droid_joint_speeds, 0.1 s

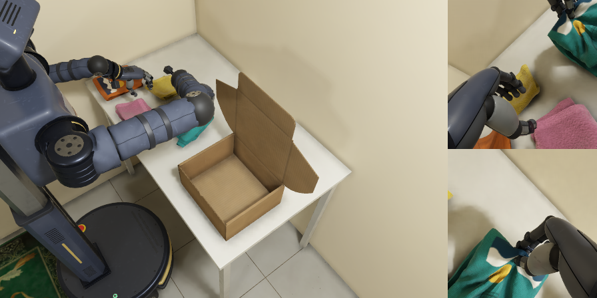R joints 86 4 -117 78 55 -54 86, 575 56 866, -9 -1 -100, 99 14 -9, 0, tips 14 39 124, 23 52 126, 4 52 126, -13 47 122, -28 49 109. L joints -13 43 -11 132 15 -64 33, 421 256 878, 14 -1 -99, -99 9 -14, 50, tips 15 -14 124, 20 -79 125, 4 -79 125, -13 -80 122, -27 -82 109. Torso joints 746. Base. Camera 79 -804 1933, 34 48 -81, 81 -58 0

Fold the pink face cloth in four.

[-0.13, -0.16, 0.01, -0.46, 0.22, 0.09, -0.37, 1.00, 0.000, 0.000, 0.000, 0.000, 0.000, 0.000, 0.000, 0.000, 0.000, 0.000, 0.000, 0.000, 0.000, 0.000, 0.000, 0.00, 0.00, 0.00, 0.00, 0.00, 0.00, 0.00, 0.48, 0.000, 0.000, 0.000, 0.000, 0.000, 0.000, 0.000, 0.000, 0.000, 0.000, 0.000, 0.000, 0.000, 0.000, 0.000, 0.000, 0.000, 0.000, 0.00]
